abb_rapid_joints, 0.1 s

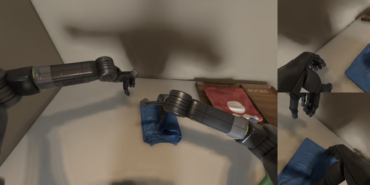R joints 62 30 -68 118 31 -93 70, 463 -60 846, 0 3 -100, 100 6 0, 86, tips 15 -3 125, 21 98 126, 4 99 125, -13 98 122, -28 98 106. L joints 94 40 -96 101 60 -56 64, 555 100 890, -3 -15 -99, -98 19 0, 51, tips 15 -14 124, 21 -80 125, 4 -80 125, -13 -80 122, -27 -82 109. Torso joints 242. Base. Head 6 41. Camera 120 9 1331, 69 7 -72, 10 -100 -1
T_ROB_R: MoveAbsJ [62.1,30.2,-68.3,118.2,30.6,-93.2,70.4], vmax, fine, tool0;
T_ROB_R: g_MoveTo 85.8;
T_ROB_R: Set_thumb [14.9,-2.6,124.7];
T_ROB_R: Set_index [21.1,97.8,125.6];
T_ROB_R: Set_middle [3.7,98.7,125.2];
T_ROB_R: Set_ring [-12.6,98.3,121.6];
T_ROB_R: Set_little [-27.6,97.8,105.7];
T_ROB_L: MoveAbsJ [94.3,39.9,-95.9,101.4,60.3,-56.2,63.6], vmax, fine, tool0;
T_ROB_L: g_MoveTo 50.8;
T_ROB_L: Set_thumb [15.0,-14.1,124.5];
T_ROB_L: Set_index [21.2,-79.6,125.3];
T_ROB_L: Set_middle [3.8,-80.1,125.2];
T_ROB_L: Set_ring [-12.8,-80.2,121.6];
T_ROB_L: Set_little [-27.5,-82.1,109.5];
Set_torso [242.5];
Set_base [0.0,0.0,0.0];
Set_head [5.6,41.4];

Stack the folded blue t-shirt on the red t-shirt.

T_ROB_R: MoveAbsJ [63.0,32.7,-65.8,116.6,35.2,-88.6,65.4], vmax, fine, tool0;
T_ROB_R: g_MoveTo 79.0;
T_ROB_R: Set_thumb [14.9,4.4,125.8];
T_ROB_R: Set_index [21.1,93.8,126.6];
T_ROB_R: Set_middle [3.7,95.7,125.2];
T_ROB_R: Set_ring [-12.6,93.3,121.6];
T_ROB_R: Set_little [-27.6,93.8,107.7];
T_ROB_L: MoveAbsJ [93.6,37.9,-95.8,101.0,59.0,-57.5,66.4], vmax, fine, tool0;
T_ROB_L: g_MoveTo 48.4;
T_ROB_L: Set_thumb [14.9,-15.4,124.5];
T_ROB_L: Set_index [21.3,-78.9,125.3];
T_ROB_L: Set_middle [3.8,-80.0,125.2];
T_ROB_L: Set_ring [-12.8,-80.0,121.5];
T_ROB_L: Set_little [-27.5,-81.4,109.5];
Set_head [5.7,41.4];
